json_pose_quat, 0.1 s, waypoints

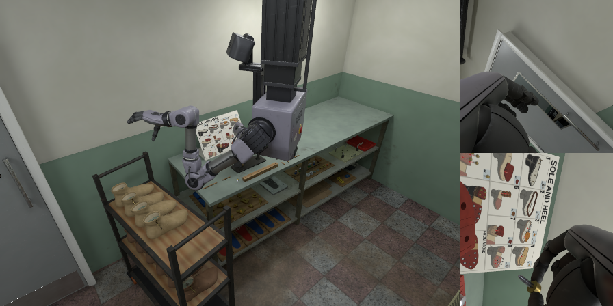R 392 -482 281, -14 -87 -47, 97 -21 9, 2, tips 15 34 108, 22 57 109, 5 45 65, -12 42 58, -28 39 52. L 514 339 673, 63 21 -75, -77 -1 -64, 96, tips 15 12 123, 26 -105 124, 5 -106 125, -16 -106 122, -40 -102 103. Base. Camera -308 1156 1232, 38 -75 -54, -90 -43 -3
{"right": {"position": [0.392, -0.482, 0.281], "rotation": [0.354, 0.679, 0.521, -0.375], "gripper": 0.002, "thumb": [0.015, 0.034, 0.108], "index": [0.022, 0.057, 0.109], "middle": [0.005, 0.045, 0.065], "ring": [-0.012, 0.042, 0.058], "little": [-0.028, 0.039, 0.052]}, "left": {"position": [0.514, 0.339, 0.673], "rotation": [0.307, -0.690, 0.632, -0.173], "gripper": 0.096, "thumb": [0.015, 0.012, 0.123], "index": [0.026, -0.105, 0.124], "middle": [0.005, -0.106, 0.125], "ring": [-0.016, -0.106, 0.122], "little": [-0.040, -0.102, 0.103]}, "base": [0.000, 0.000, 0.000]}

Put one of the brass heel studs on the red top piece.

{"right": {"position": [0.398, -0.474, 0.273], "rotation": [0.342, 0.703, 0.435, -0.447], "gripper": 0.000, "thumb": [0.016, 0.037, 0.107], "index": [0.022, 0.053, 0.107], "middle": [0.005, 0.044, 0.065], "little": [-0.027, 0.040, 0.052]}, "left": {"position": [0.514, 0.339, 0.674], "rotation": [0.305, -0.691, 0.633, -0.172]}}
